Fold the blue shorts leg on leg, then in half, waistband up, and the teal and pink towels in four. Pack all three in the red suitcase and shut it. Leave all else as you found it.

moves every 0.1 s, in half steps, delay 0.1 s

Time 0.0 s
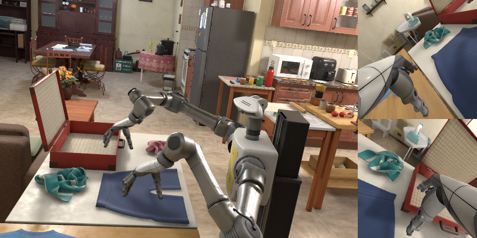C516 R441655631500600500400500506104t509490633i525612635m507613635r489613631e503613709 L483652519500600500600500494104t509510633i525388635m507387635r489387631e562652468

R502498502 L502498502
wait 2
R502500502e498498498 Le500498500
Re496494501 Le502498502
Re496492501 L502500502e504498501
Re496490501 L502500502e504496501
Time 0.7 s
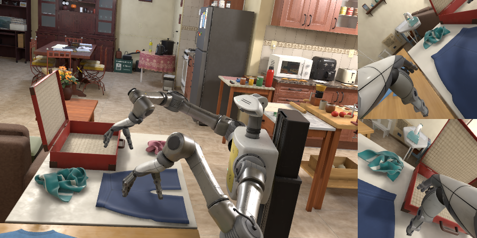C516 R441655631500600500400500506104t509490633i525612635m507613635r489613631e503612709 L483652519500600501600500494104t509510633i525388635m507387635r489387631e562651468

Re496490501 Le504496501
Re494486501 Le506492501
Re494486501 Le507492503
Re494484501 Le509492502
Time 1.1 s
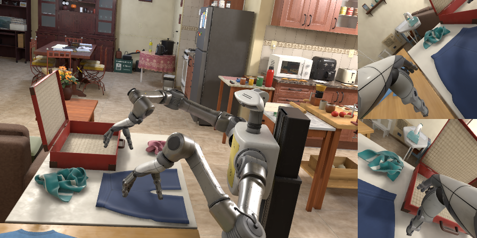C516 R441655631500600500400500506104t509490633i525612635m507613635r489613631e503609710 L483652519500600501600500494104t509510633i525388635m507387635r489387631e564650469

Re494484501 Le509490502
Re496482499 Le511488504
Re496482499 Le511488504
Re496482499 Le511488504
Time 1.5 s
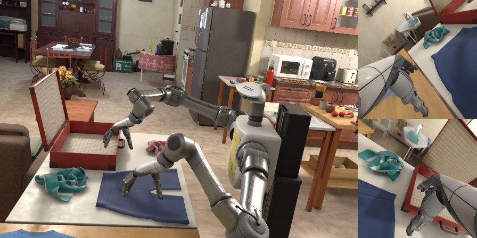C516 R441655631500600500400500506104t509490633i525612635m507613635r489613631e502605710 L483652519500600501600500494104t509510633i525388635m507387635r489387631e566648469

Re496482499 Le509490504
Re496484499 Le509488504
Re496486499 Le509488506
Re496484499 Le511486506
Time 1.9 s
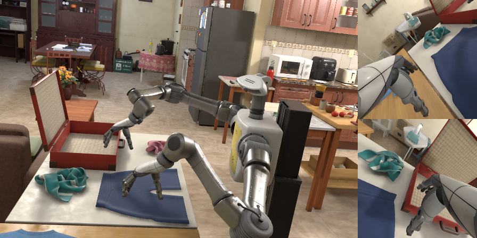C516 R442656631500600500400500506104t509490633i525612635m507613635r489613631e501600710 L483652519500600501600500494104t509510633i525388635m507387635r489387631e569646470

Re496482499 Le511486506
Re496484499 Le511488506
Re495484497 Le510486508
Re497484496 L502496502e510486508
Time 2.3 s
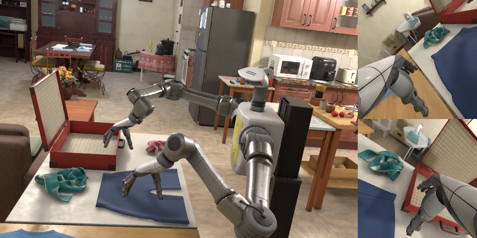C516 R441655631500600500400500506104t509490633i525612635m507613635r489613631e500596710 L483652519500600500600500494104t509510633i525388635m507387635r489387631e572642471

Re497488496 Le507488507
R502496502e498492498 Le505492503
Re498496498 Le503494504
L502496502
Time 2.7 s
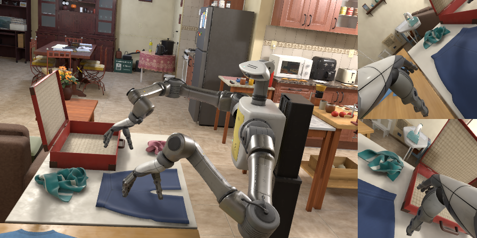C516 R441655631500600500400500506104t509490633i525612635m507613635r489613631e500593710 L483652519500600500600500494104t509510633i525388635m507387635r489387631e574640472

hold
hold
hold
hold
hold
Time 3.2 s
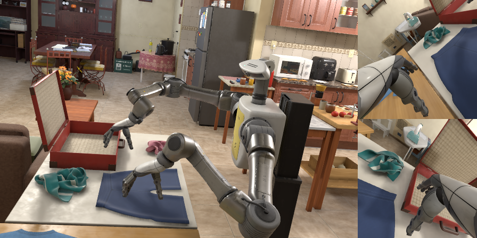C516 R441655631500600500400500506104t509490633i525612635m507613635r489613631e500593710 L483652519500600500600500494104t509510633i525388635m507387635r489387631e574639473

R503498504 L501496504
R501498506 L499496504 B500500502
R500498508500502500500 L495498507500502500500 B499499503
R500496510 L493498507 B499499504
R501496514500502500500 L492496510500502500500 B499499506
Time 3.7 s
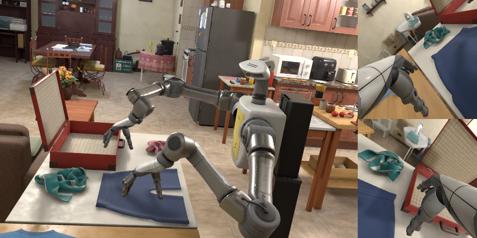C516 R441656631500600500400500506104t509490633i525612635m507613635r489613631e500593710 L482652519501600500600499494104t509510633i525388635m507387635r489387631e574639473

R502498518500504500500 L488496513500504500500 B498499508
R500500518 L484498513500504502500 B498498509
R499496523500504500500 L485496515500504502500 B498498509
R497496525498504500500 L481496518500504500500 B497498511
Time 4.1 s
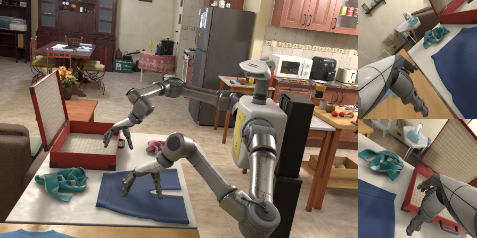C516 R442655631500600500400500506104t509490633i525612635m507613635r489613631e499593710 L482652519500600501600500494104t509510633i525388635m507387635r489387631e575639473

R497498527498506500500 L478498521500504500500 B497498512
R500498529500506502500 L478498521500506502500 B497497513
R498498531502506500500 L476498521500506502500 B496497515
R499498533500506500500 L473496526500506500500 B496497516
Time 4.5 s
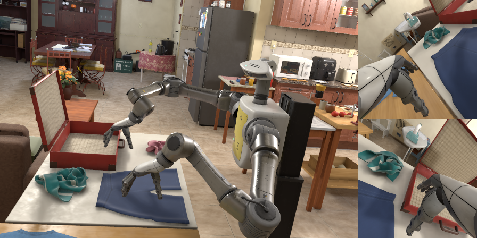C516 R441655631500600500400500507104t509490633i525612635m507613635r489613631e499592711 L482652520500600501600500493104t509510633i525388635m507387635r489387631e575639474

R497498535500506500500 L471496526500508500500 B496496517
R495500538500508500500 L469498527500508500500 B496496518
R496500540500508500500 L467498529500508502500 B496496519
R496496542500508500500 L465496530500508502500 B495496519
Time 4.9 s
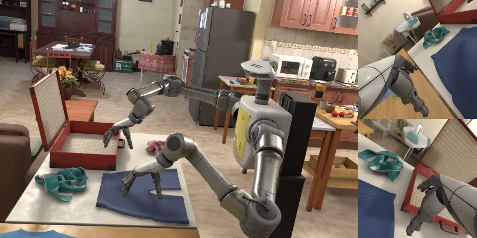C516 R441655631500600500400500507104t509490633i525612635m507613635r489613631e497592711 L482652520501600500600499493104t509510633i525388635m507387635r489387631e576639475

R497496544500508500500 L464496532500508502500 B495496520
R497498546500508500500 L464496534500508502500 B495496521
R497498546500508500500 L462498534500508500500 B495496522
R496498548500510500500 L458498535500508500500 B495495523
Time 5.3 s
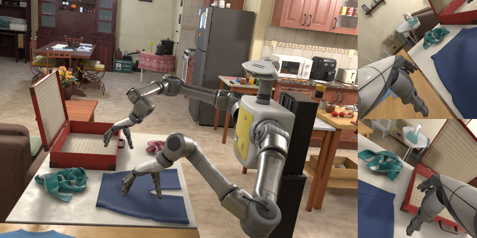C516 R442655632500600500400500507104t509490633i525612635m507613635r489613631e496591712 L482652520500600501600500493104t509510633i525388635m507387635r489387631e577639478

R496498548500510500500 L459498537500510502500 B495495524
R494500550500510500500 L459498537500510502500 B494495524
R494498550500510500500 L459496537498510502500 B494495524
R496498552500510500500 L457496537498510502500 B494495524
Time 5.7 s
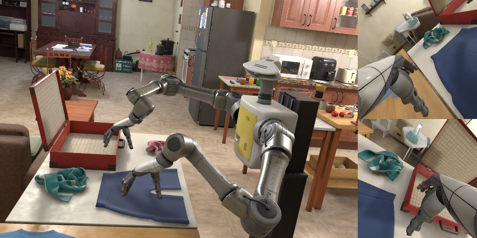C516 R441655632500600500400500507104t509490633i525612635m507613635r489613631e495591713 L482652520501600501600499493104t509510633i525388635m507387635r489387631e578640481

R496498552500510500500 L455498538500510500500 B494495525
R494498552500510500500 L455498540500510500500 B494495525
R494498552502510500500 L457496539500510502500 B494495525
R494498552502510500500 L457498537500510502500 B494495525
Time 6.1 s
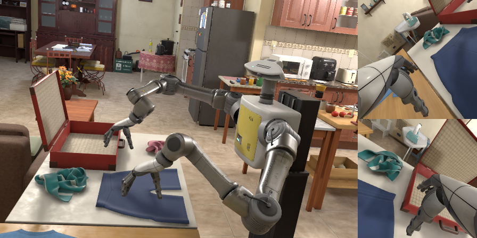C516 R442655632500600500400500507104t509490633i525612635m507613635r489613631e493590713 L482652520501600500600499493104t509510633i525388635m507387635r489387631e579640485

R496498550500510500500 L457498537500510502500 B494495525
R496498550500510500500 L455498538500510502500 B495495525
R494498550500510500500 L455496538500510502500 B495495525
R494498550500510500500 L457498537500510500500 B494495524
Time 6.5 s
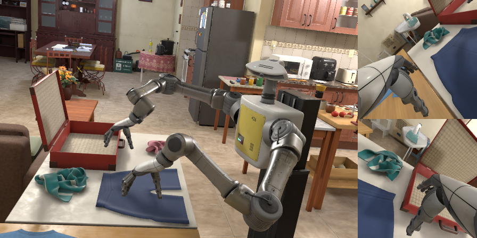C516 R442655632500600500400500507104t509490633i525612635m507613635r489613631e492589714 L482652520501600500600500493104t509510633i525388635m507387635r489387631e581640490

R496498550500510500500 L459498537500508500500 B494495524
R498498549500510500500 L461496537500508502500 B494495524
R495498546500510500500 L460496535500510502500 B495495523
R495498546500508500500 L460500533498510502500 B495496523
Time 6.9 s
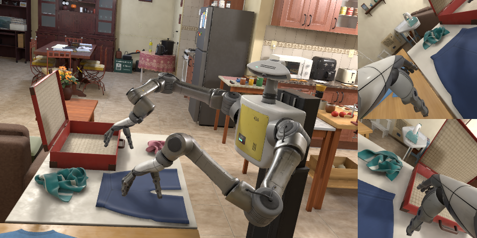C516 R442655632500600500400500507104t509490633i525612635m507613635r489613631e490588714 L482652521501600501600499493104t509510633i525388635m507387635r489387631e583639494

R495498544500508500500 L459498531498508502500 B495496522
R496498542502508500500 L464498532500508502500 B495496521
R498496541502508500500 L466496532500508500500 B495496521
R496498540500508500500 L467498529500508500500 B495496520
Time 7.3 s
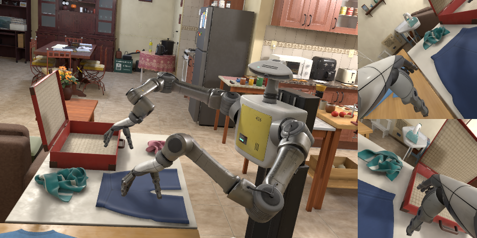C516 R441655632500600500400500507104t509490633i525612635m507613635r489613631e489588714 L482652520500600500600500493104t509510633i525388635m507387635r489387631e585638499

R495498538500508500500 L469498527500508502500 B495496519
R497498535500508500500 L468498525500506502500 B496496518
R499498533500508500500 L470498524500506502500 B496496517
R498498531500506500500 L472498524500506500500 B496497515
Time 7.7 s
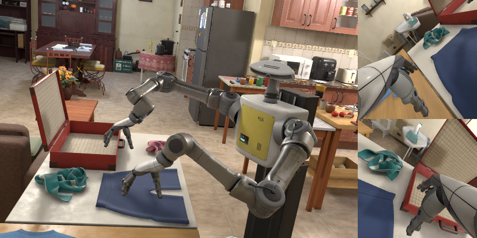C516 R442655632500600500400500507104t509490633i525612635m507613635r489613631e488587714 L482652520501600501600499493104t509510633i525388635m507387635r489387631e586636503

R498498529500506500500 L476498521500506500500 B497497514
R499496527500506500500 L479498519498506502500 B497497514
R499498523 L481498516 B497498513
R498498521502504500500 L483498516500504500500 B497498511
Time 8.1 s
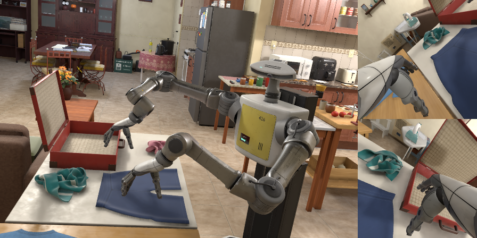C516 R441655632500600499400500507104t509490633i525612635m507613635r489613631e487586715 L482652521500600500600500493104t509510633i525388635m507387635r489387631e587635506

R500496518500504500500 L486498513500504500500 B498498509
R501498516500504500500 L486498513500504502500 B498498508
R501498514 L488498511 B498499507
R500498510500502502500 L493498507500502500500 B499499506
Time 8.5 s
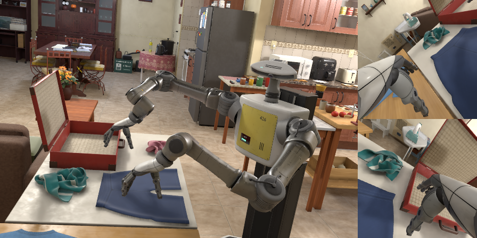C516 R441655632500600500400500507104t509490633i525612635m507613635r489613631e486586715 L482652521500600500600500493104t509510633i525388635m507387635r489387631e588634509

R502496508500502502500 L497496505 B499499505
R503498505 L498498502
R503498504 L500500502
L502498502
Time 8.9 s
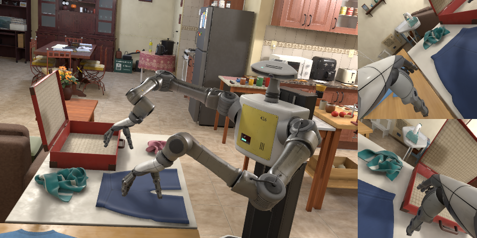C516 R442656632500600500400500507104t509490633i525612635m507613635r489613631e486586714 L482652520501600500600499493104t509510633i525388635m507387635r489387631e589633510

hold
hold
R503498495500498500500 L508498519500498500500
R502498491500496500500t500501500i500499500m500499500r500499500 L513498542500496500500t500499500i500501500m500501500r500501500
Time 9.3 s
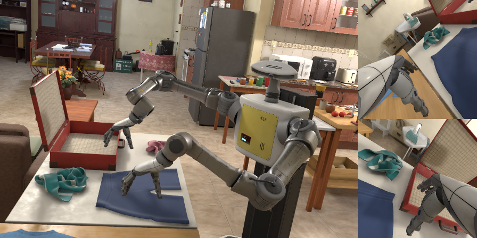C516 R441656632500600500400500507104t509490633i525612635m507613635r489613631e486585715 L482652521500600500600500494104t509510633i525388635m507387635r489387631e588633510

R500498490500494500500t500504501i500498501 L517498564500496500500t500495501i500503501
R499496486500494500500t500502500i500499500m500499500r500499500 L522498577500494500500t500498500i500501500r500501500
R499498484500494500500i500499500m500498500r500498500 L524500585500492500500i500501500m500502500r500502500
R501498484500494502500t500501500i500498500 L522500587500494500500t500501500i500501500
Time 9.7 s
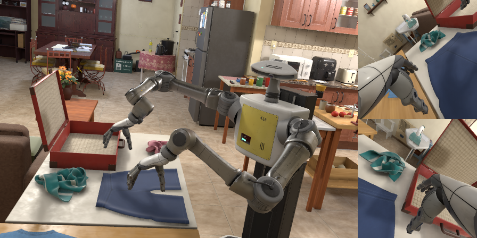C516 R441656630500600500400500503102t509493634i525611635m507612635r489612631e486586713 L485652533500600500600500497101t509506634i525390635m507388635r489388631e588637512

R501500485500494502500m500497500r500498500 L522500585500494500500t500499500i500501500m500502500r500502500
R501500484500492500500t500502500i500498500m500498500 L522500585500494500500t500498500i500502500
R501500484500492500500t500503500m500499500r500498500 L522500585502494500500t500497500r500502500
R501500485498494500500t500508501i500496501m500498500r500497500 L520502588502496500500t500492501i500504501m500503500r500503500
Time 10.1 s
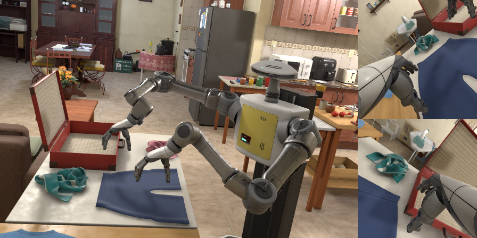C516 R440656626500600500400500497098t509494634i525608635m506609635r489610631e485587711 L489652554499600500600501503098t509506634i525392635m506390635r489390631e585642517

R499500486498496500500t500501500i500499500m500499500 L520502586500496498500t500499500i500502500
R499500486500496500500t500505501i500497501m500498500r500497500 L520502586500496498500t500495500i500503500m500502500r500503500
R501500485500494500500t500498499i500501499r500499500 L520500586500496500500t500502499i500499499m500501500
R501502485t500502500i500499500r500497500 L520500586500496500500t500498500i500501500m500501500r500503500
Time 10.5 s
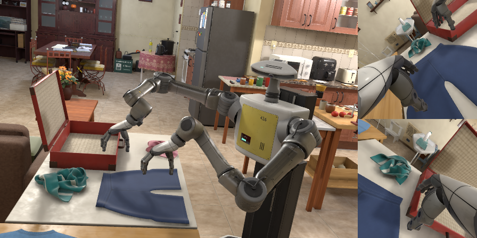C516 R440657623500600500400500493091t510499634i525605636m506607635r489606631e484587709 L493653573500600500600500507091t510501634i525395636m506393635r489394631e580645525

R502502487500496502500t500510501i500495501m500497501r500498500 L520502586500496500500t500492501i500505501m500505500
R502502487500496502500t500501500i500498500m500497500r500497500 L518504586t500498500i500502500m500502500e468490533
R502502487t499500500i500501500m500499500 L518504586502498500500t500501500i500499500r500502500e467466517
R500504488500498500500t500506500i500497500m500498500r500497500 L517504584502498500500t500497500i500501500m500501500r500503500e464452512
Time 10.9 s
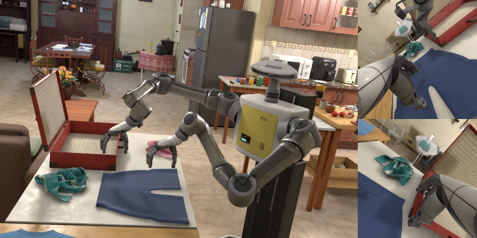C516 R440658621500600500400500490084t511503635i525602636m506604636r489604631e483588707 L497654591500600500600500510084t511497634i525398636m506396635r489396631e573646533

R501504485t500500499i500500499m500498500 L518504586t500500499i500501500r500501500e460442512
R502506487500498500500t500500499i500498499m500495500r500497500 L518504586t500498500i500503500m500505500r500503500e456428515
R502506489i500498499 L517508584i500503500e457424519
R502512489t500507501i500496501m500498500r500497500 L517514582502500500500t500493500i500502500m500502500r500504500e459424527
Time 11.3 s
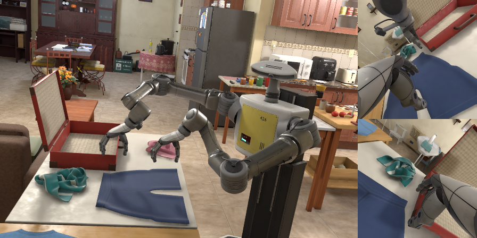C516 R439659618500600500401500489081t511503634i525601635m506601636r489600631e482589705 L500656610500600500599500511082t511497634i525399636m506399635r489399631e565634536

R502520489t500502500i500498500m500499500r500499500 L514524579t501482500i500507501m500503500e461432537
R502526489t500502500i500496500m500496500r500496500 L514532577t500499500i500501500m500503500r500503500e467468550
R502532491t500503500i500497500m500498500r500497500 L513542573t499504500i500502499m500504500e477508556
R502534491t501515499i500492500m500495499r500497500 L512546571t499507500i500500499m500503500r500503500
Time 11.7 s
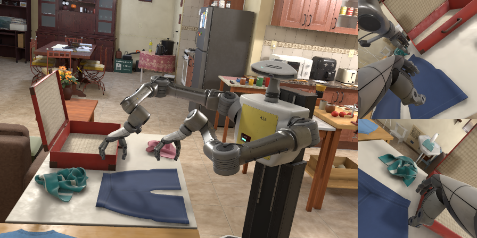C516 R439664616500600500401500489074t511506634i525597635m506598636r489597631e481592702 L502662627500600500599500511069t512488634i525403636m506403635r489403631e556621544

R503534493t500501500i500498500m500498500 L510542561i500503499
R503528493t500501500i500497500m500497500r500498500 L510536551t500494500i500501500r500502500
R503520495t499493500i500502500 L508528537t500501499i500501500m500501500
R504514497 L506518527t500499500i500503500
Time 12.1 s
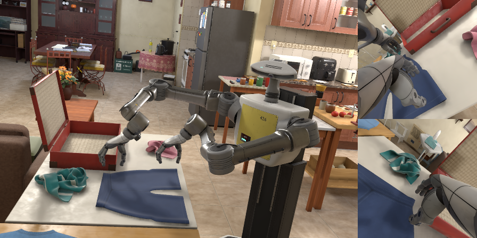C516 R439672614500600500401500489065t512512634i525592636m506594635r489595631e481596700 L504671640500600500599500511069t512490634i525405635m506405635r489405631e553627555

L505510515t500502500i500501500m500501500
hold
hold
hold
hold
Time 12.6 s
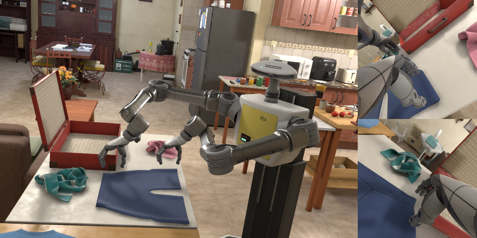C516 R439673614500600500401500489069t512509634i525594636m506594635r489594631e480597699 L504673643500600500599500511069t512492634i525406635m506406635r489405631e553629559

hold
R504496499 L504496499
R504494499
L504496499
hold
R504498499
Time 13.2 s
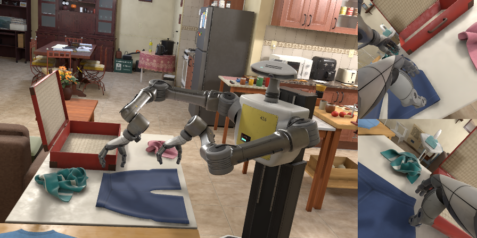C516 R439673614500600500401500489069t512509634i525594636m506594635r489594631e480596700 L505673643500600500599500511069t512492634i525406635m506406635r489405631e553628559

Ri500499500m500499500r500499500 Lt500499500i500501500m500501500r500501500
R504504499 L502504498t500497500i500503500
R504508499t500502500m500498500r500498500 L502510498t500499500i500502500m500501500r500501500
R504514499t500503500i500499500m500499500 L500514498t500498500i500502500m500501500r500502500
R504518501t500509500i500496500m500498500r500498500 L500518500t500492500i500505500m500503500r500502500
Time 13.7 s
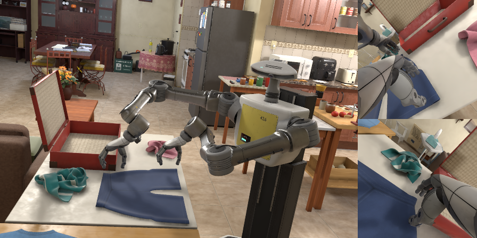C516 R439674614500600500401500489067t512509634i525593636m506592635r489593631e480597699 L504674642500600500599500511066t512490634i525408635m506407635r489406631e553629558

R506520501t500501500i500498500 L502520500t500501500i500501500m501500500r500502500e498494500
R506520501t500506500i500497500m500497500 L502520500t500495500i500503500m500503500e496486499
R504520499t500497500i500501500m500499500 L502520498t500503500i500498500m500501500e496488501
R504520499 L502522498e498492500
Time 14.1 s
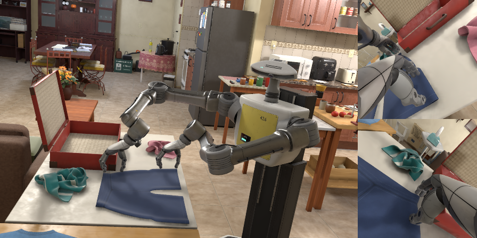C516 R440679614500600500401500489059t513515634i525590636m506590635r489591631e480599699 L504679642500600500599500511060t512486634i525411635m507409635r489409631e553628558

R504518499i500501500m500501500 L502518498500500500500e500500500
R502514500 L502514500e500504502
R502510500 L502510502
R502506502 L502506500
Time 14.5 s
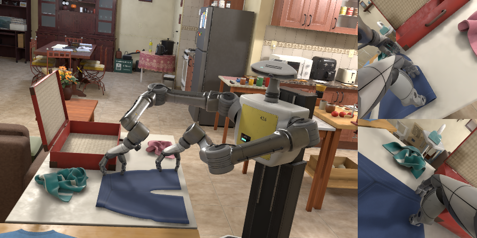C516 R440683614500600500401500489063t512512634i525591636m506591635r489591631e480601698 L504683642500600500599500511063t512489634i525410635m506410635r489409631e553628558

hold
hold
R502498500
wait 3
R502502500 L504504499
R502506500 L504508499
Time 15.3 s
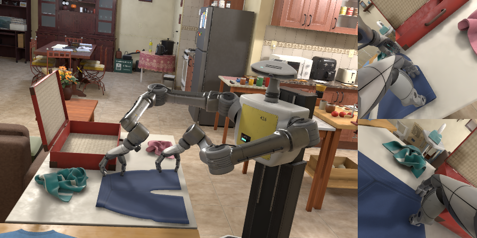C516 R440684614500600500401500489063t512512634i525591636m506591635r489591631e480602698 L504684642500600500599500511063t512489634i525410635m506410635r489409631e553629558

hold
R504504499
hold
Rm501501500 L502504500
